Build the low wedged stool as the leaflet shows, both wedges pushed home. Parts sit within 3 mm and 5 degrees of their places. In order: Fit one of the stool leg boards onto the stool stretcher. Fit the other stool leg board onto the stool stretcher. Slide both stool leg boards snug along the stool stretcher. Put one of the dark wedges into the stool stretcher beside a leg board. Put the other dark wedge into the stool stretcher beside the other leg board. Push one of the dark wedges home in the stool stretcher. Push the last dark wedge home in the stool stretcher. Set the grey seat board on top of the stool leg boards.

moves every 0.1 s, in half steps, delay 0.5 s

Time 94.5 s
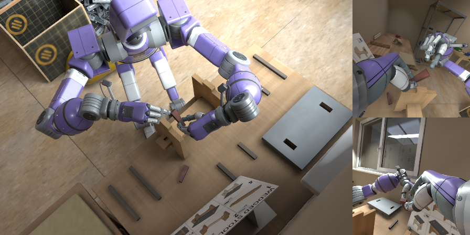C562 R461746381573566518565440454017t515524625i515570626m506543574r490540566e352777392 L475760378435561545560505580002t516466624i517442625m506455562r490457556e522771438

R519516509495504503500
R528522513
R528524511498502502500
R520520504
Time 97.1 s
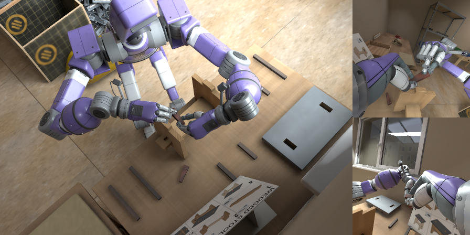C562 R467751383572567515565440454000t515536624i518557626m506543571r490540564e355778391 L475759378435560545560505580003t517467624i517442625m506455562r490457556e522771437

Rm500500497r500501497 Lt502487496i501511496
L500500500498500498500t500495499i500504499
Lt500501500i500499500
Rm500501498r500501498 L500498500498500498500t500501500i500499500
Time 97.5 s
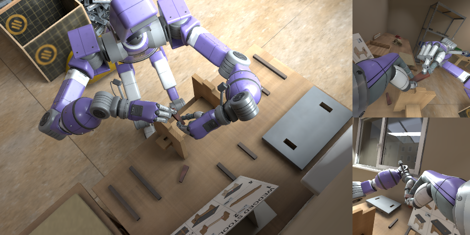C562 R467751383572567515565440455000t515536624i516557625m506544567r490540560e355778391 L475759378435561545560505580002t517467625i517442625m506455562r490457556e522771438

L502496498498500498500t500502500i500498500
L516484489t500502500i500498500
L530472479502500502500t500505500i500494500m500500502r500501501
L535466474t499508500i499491500m500503504r500501505
Rm500500499r500501500 L533470475502500502500i499492500m500500505r500501505
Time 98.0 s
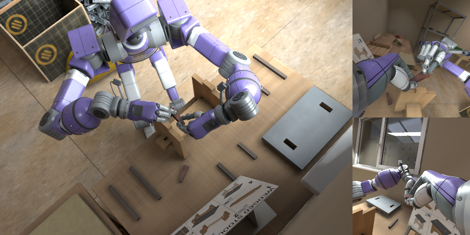C562 R467751383572567515565440455000t515536624i516557625m507544565r490541558e355778391 L475759378435562545560505580005t516468625i516441626m506455562r490457556e522771438

L521482487i499495500m500500506r500501505
L507494497m500500506r500501505
Lm500500506r500501504
Lm500500502r500501503
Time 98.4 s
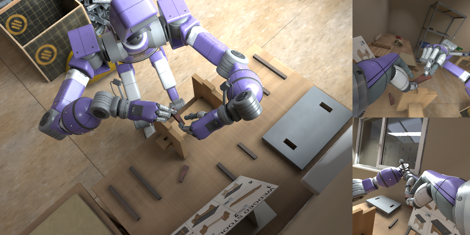C562 R467751383572567515565440455000t515536624i516557625m507545564r490542556e355778391 L479755375435561545560505580010t516472625i516437625m506455563r490458557e517763434

R496504497 Lm500500502
R483518491500504502500 Lm500500502r500500501
R464534483503508507500
R433550480512516510500
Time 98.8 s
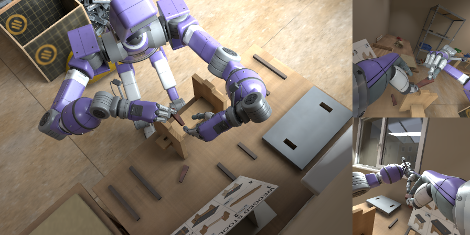C562 R467751383572567515565440455000t515536624i516557625m507545563r490543556e355778391 L482752373434561545560505580018t515477625i515430626m506457571r490459564e512758433

R410564482522522512500e408508546
R413582496533518510500
R432600514540512503500
R469614527530506501500
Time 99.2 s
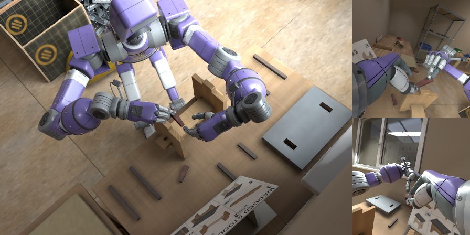C562 R466753382572568514565440454000t515536624i516557625m507545563r490543556e354779391 L483752373435561545560505580019t515477625i515430626m506457573r490460566e512758433

R500610535514502501500
R517588531
R516558521
R510530510
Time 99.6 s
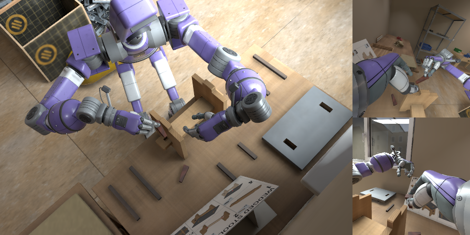C562 R449766379569571515562452438000t515536624i516557625m507545563r490543556e337782400 L482752373435561545560505580019t515477625i515430626m506457574r490460566e512758433

hold
hold
Rt504522491
R500500500
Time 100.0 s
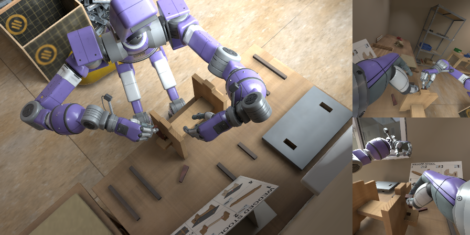C562 R447789386570568523560462430000t515536624i516557625m507545563r490543556e329791408 L482752373434561545560505580019t515477625i515430626m506457574r490460566e513758433

R502506500
R504510501502500502500
R502510500
R500508500
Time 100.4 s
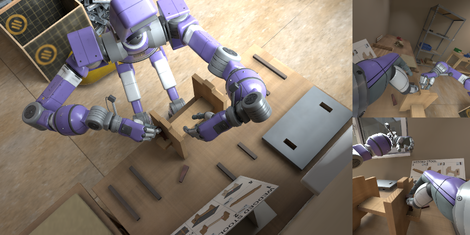C562 R448792387570568523560462430000t515536624i516557625m507545563r490543556e329791408 L482752373435561545560505580019t515477625i515430626m506457574r490460566e513758433

R498506500
R500504500
R500502502
R500500502503500505500
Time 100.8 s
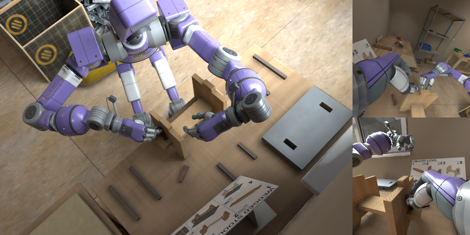C562 R448793387569568524561463430000t515536624i516557625m507545563r490543556e330792407 L482752373435561545560505580019t515477625i515430626m506457574r490460566e512758433

R503498494512500512500
R510496488521500518500
R515498486523500520500e534484468
R513500486521500520500e536482470
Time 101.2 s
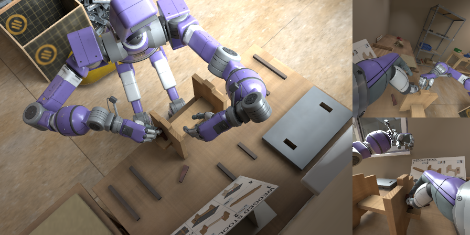C562 R448794387569569524561463430000t515536624i516557625m507545563r490543556e330792408 L482752373435561545560505580019t515477625i515430626m506457574r490460566e512758433

R510502490516500515500e531486477
R507502493512500510500
R505502497507500507500
hold
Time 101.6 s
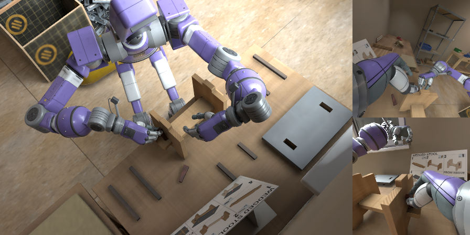C562 R450794386561572532564479426000t515536624i516557625m507545563r490543556e335790403 L482752373435561545560505580019t515477625i515430626m506457574r490460566e513758433

R500500500
hold
R500502498
R503506496506500503500
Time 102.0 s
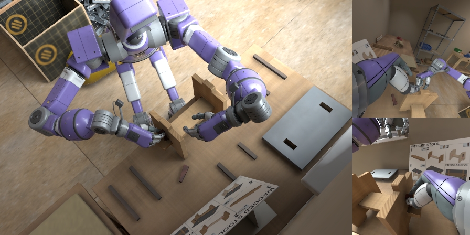C562 R451795384554574539565492425000t515536624i516557625m507545563r490543556e340788399 L482752373435561545560505580019t515477625i515430626m506457574r490460566e512758433

R507510493509500508500
R509516494510500510500
R507520495509500508500
R505522497505500505500
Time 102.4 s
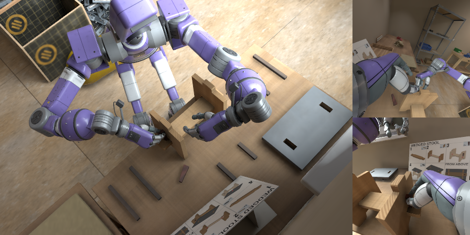C562 R451795384554574539565492425000t515536624i516557625m507545563r490543556e340788399 L482752373435561545560505580019t515477625i515430626m506457574r490460566e512758433

R502520498
R500514500
R500510500
hold
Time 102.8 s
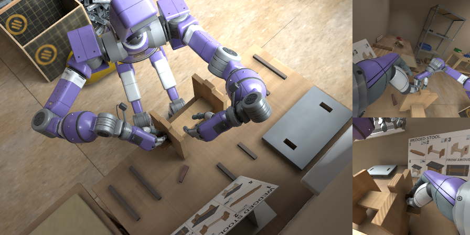C562 R452797383550574544566500425000t515536624i516557625m507545563r490543556e343788398 L482752373435561545560505580019t515477625i515430626m506457574r490460566e512758433

hold
hold
hold
hold
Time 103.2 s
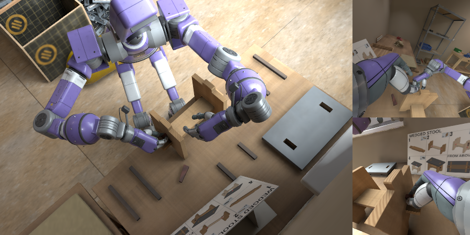C562 R453801383549575545566502425000t515536624i516557625m507545563r490543556e343790397 L482752373435561545560505580019t515477625i515430626m506457574r490460566e512758433

R500498500
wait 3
R500500500502500498500t502511496i502489496
Rt499500500i500499500
R498500500502500498500t500499500i500501500
R498498500502500498500t500499500i499502500
R500486500500500500500t501499500
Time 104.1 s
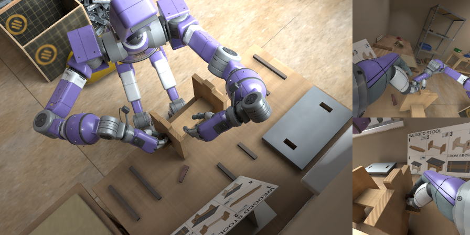C562 R453801383549575545566502425000t515536624i516557625m507545563r490543556e343790397 L482752373435561545560505580019t515477625i515430626m506457574r490460566e512758433

R500472498497500504500t501498500i500502500
R505472495t500494500i499506500m500499504r500499504
R510482490t500495500r500498506
R515494486m500499508r500497507
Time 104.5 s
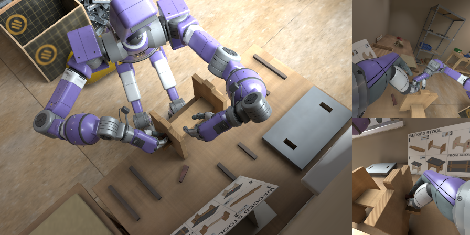C562 R453801383550574546566502425002t515534624i516558626m507545563r490543556e343790398 L482752373435561545560505580019t515477625i515430626m506457574r490460566e513758433

R515502484i500501500r500499505
R510504490m500501504r500500504
R503504494m500500502
R500508500m499500502r500500502
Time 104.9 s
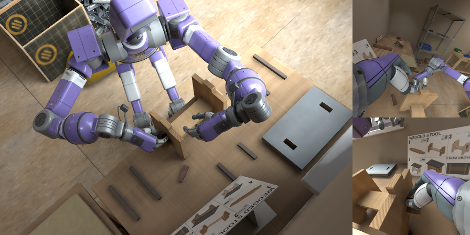C562 R453797383549575545566502425006t515532624i516561626m507545564r490543557e344788396 L482752373435561545560505580019t515477625i515430626m506457574r490460566e512758433

R500510500
R500510500m500500502
hold
R500504500
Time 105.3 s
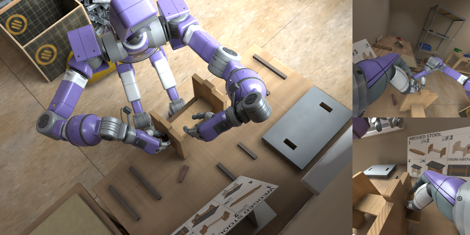C562 R456796380549575545566503425011t515528624i515565626m507544571r490541565e348788395 L482752373435561545560505580019t515477625i515430626m506457574r490460566e513758433

hold
hold
Rt499500500
R498496500t499498500i500502500
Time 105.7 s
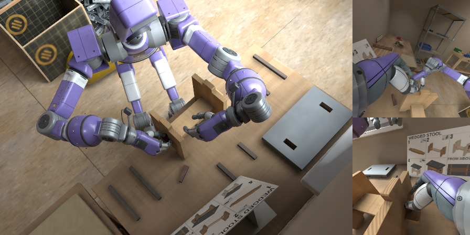C562 R456798380549575545566503425011t515528624i515565626m506543573r490540566e348789395 L482752373435561545560505580019t515477625i515430626m506457574r490460566e512758433

R494484497t499494500i500505500 L505494497497490495500
R487468492498500500500 L511490496492478488500
R477450484494504499500 L522494504487464481500
R463438479490510500500t501499500 L526502511484454477500e589528571
R446436474482518501500 L533512520482448476500e592526588
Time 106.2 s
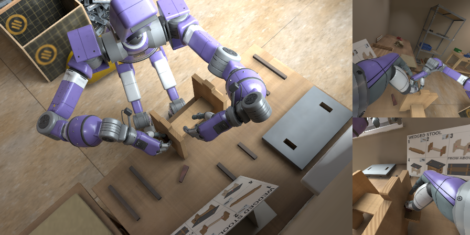C562 R456798380549575545566503425011t515528624i515565626m507543574r490540566e348789395 L482752373435561545560505580019t515477625i515430626m506457574r490460566e512758433

R430440471474524499500 L534518526480444474500
R420454471469530501500 L535524533478444476500
R414464470467536504500e428474548 L534528537478444476500
R414472472466540506500e434474551 L537536543480444476500
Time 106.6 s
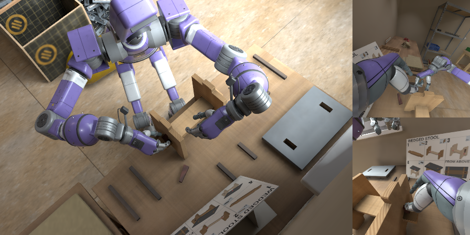C562 R452790377550575542564500423019t514522624i515570626m507543574r490540566e345785396 L486751372434570528544505590019t515477625i515430626m506457574r490460566e526762442

R415474474466542508500 L535538551480442478500
R427470479472540509500 L534538557479444480500
R438462481476536510500 L532540559481448482500
R460462487484526507500 L523530553484458487500
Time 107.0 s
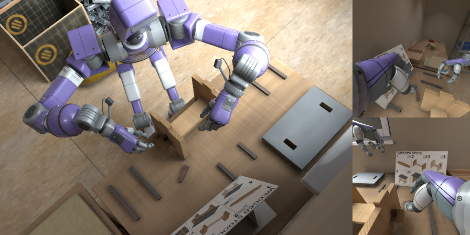C562 R437779370556581516548484414019t515523624i515570626m507543574r490540566e332779403 L494756376444583491506515599019t515477625i515430626m506457574r490460566e541767463

R477468492491514504500 L513520543487472492500
R492482497495506503500 L506510525495486495500
R498492500
hold
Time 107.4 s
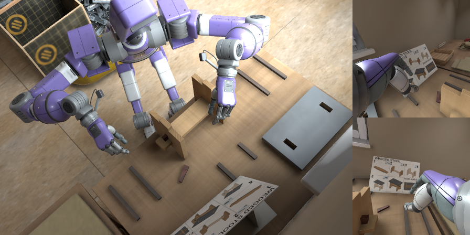C562 R420773364551584481523466409019t515523624i515570626m507543574r490540566e323775411 L502764386469586459469531590019t515477625i515430626m506457574r490460566e548769483

hold
L500500500500500500500
hold
R500502500
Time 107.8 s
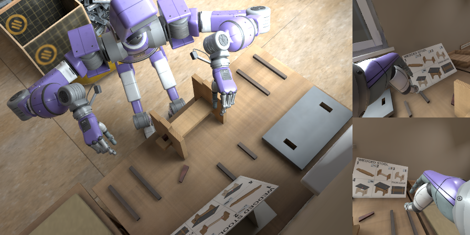C562 R415767362546584471515460409019t515523624i515570626m507543574r490540566e324773411 L505768393482584448456540580019t515477625i515430626m506457574r490460566e549770489

R502502500
hold
hold
hold
B499499503
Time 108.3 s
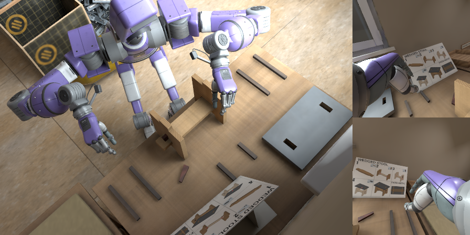C562 R415767362545584471515460409019t515523624i515570626m507543574r490540566e324773410 L506768393482584449456540580019t515477625i515430626m506457574r490460566e549770489

B498496512
B496491525
B495486539
B493481551
B492477563
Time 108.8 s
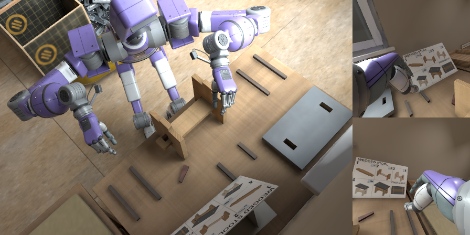C562 R416768362545584471515460409019t515523624i515570626m507543574r490540566e324773410 L506768393482584449456539580019t515477625i515430626m506457574r490460566e549770489

B491475569
B490473575
B490473575
B490473574
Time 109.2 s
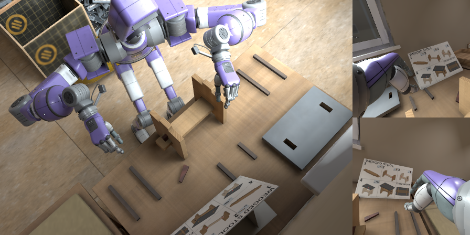C562 R423767362548584475523460411019t515523624i515570626m507543574r490540566e327773405 L510768401486584447449539576019t515477625i515430626m506457574r490460566e546770498

B491474573
B492477565
B493480557
B494484545
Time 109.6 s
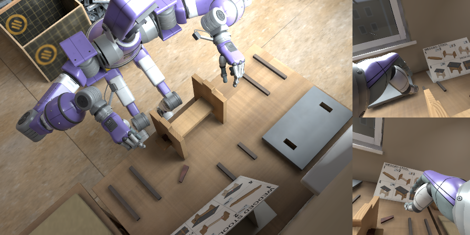C562 R443767367552584487543461419019t515523624i515570626m507543574r490540566e341773384 L518768425499584446433540562019t515477625i515430626m506457574r490460566e529770530

B495488533
B497493519
hold
hold
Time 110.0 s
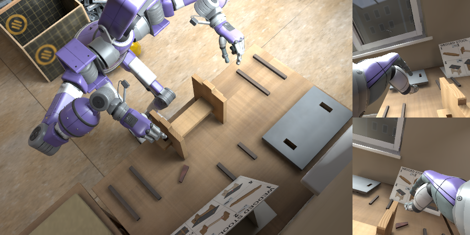C562 R458768374554584497558461429019t515523624i515570626m507543574r490540566e355773371 L521768446510584446422540548019t515477625i515430626m506457574r490460566e511770551

hold
hold
hold
R500510488499498506500t500499500i500502500 L492498478496494509500t500498500i500501500
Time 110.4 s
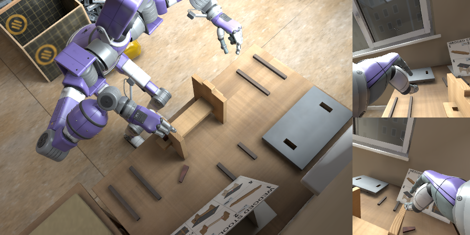C562 R463767377554584501563460433019t515523624i515570626m507543574r490540566e360773368 L521768453513584447419540543019t515477625i515430626m506457574r490460566e504770557

R503522474498494512500 L480494452492488521500
R504542458494488519500 L468492419490480535500
R505560450493484525500 L458490397486472546500e537474364
R509574451493482529500 L454488386482468554500e526472358
R511582453492482531500 L450486385482466556500
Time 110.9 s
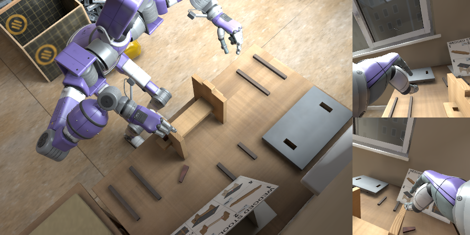C562 R463767377554584501562460433019t515523624i515570626m507543574r490540566e360773368 L521768453513584447419540543019t515477625i515430626m506457574r490460566e505770557

R510588455492480531500 L448488383481466558500
R512590457495480530500 L446488383479466557500
R511592461495482528500 L446488384481466558500e474486375
R512590466495484526500 L445486388482466556500e464486384
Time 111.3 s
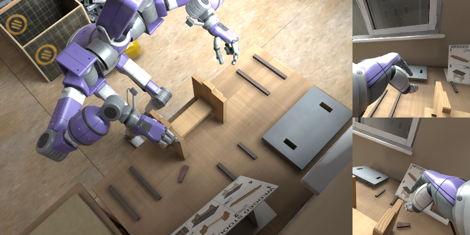C562 R464778369540592502574469440021t515522624i515572626m507543574r490540566e360776368 L513766434499580440405517525017t516475625i516430626m506457574r490460566e513766530

R511584472496486524500 L444486392483468552500e456486393
R510576477496488520500 L445488401485470548500
R507560485498492514500 L453488422487476538500
R505538493499496506500 L468492450491484525500
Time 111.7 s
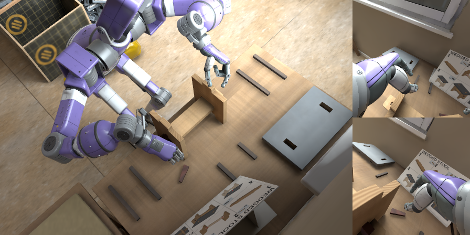C562 R465797359518598502587485453021t515522624i515572626m507543574r490540566e365780367 L502763409483567428403477501017t516475625i516430626m506457574r490460566e510762500

R504516499500498502500 L484494477
L495496493497498504500
hold
hold
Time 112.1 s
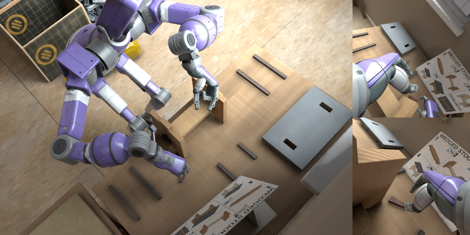C562 R467813354503600500592497462021t515522624i515572626m507543574r490540566e370783367 L491759389479553418417446486017t516475625i516430626m506457574r490460566e503760483

hold
hold
hold
hold
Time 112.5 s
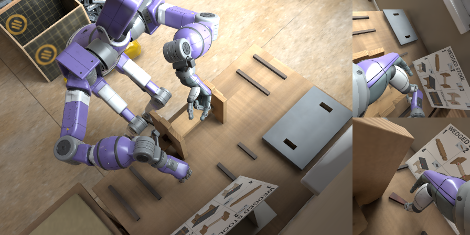C562 R467818353500600500593500464021t515522624i515572626m507543574r490540566e371784367 L487758382479547414425436483017t516475625i516430626m506457574r490460566e498760477

hold
R498518500
R498534500
R500542500
R500540500
R500534500
R500526500
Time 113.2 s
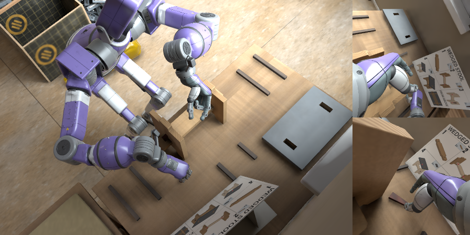C562 R467819353500600500593500464021t515522624i515572626m507543574r490540566e371785367 L487758382479547414425436483017t516475625i516430626m506457574r490460566e499760477

R500514500
hold
hold
R500500500t500503500i500496500
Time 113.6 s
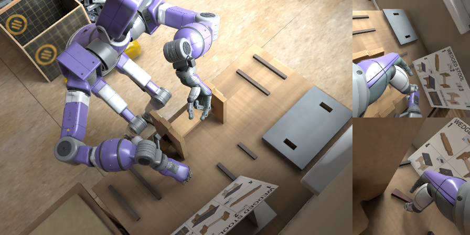C562 R467827353500600500593500464021t515522624i515572626m507543574r490540566e370787367 L487758382479547414425436483017t516475625i516430626m506457574r490460566e499760477

Rt500505500i500494500
Rt500505500i500493500
Rt500504500i500493500
Rt500504500i500493500
Rt500504500i501493500
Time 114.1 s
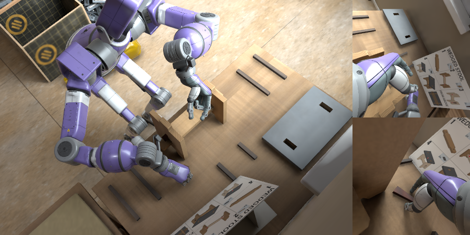C562 R467829353500600500593500464021t515522624i515572626m507543574r490540566e370788367 L487758382479547414425436483017t516475625i516430626m506457574r490460566e499760477

Rt500504500i501493500
Rt500504500i501493500
Rt500504500i501493499
Rt500504499i501494498
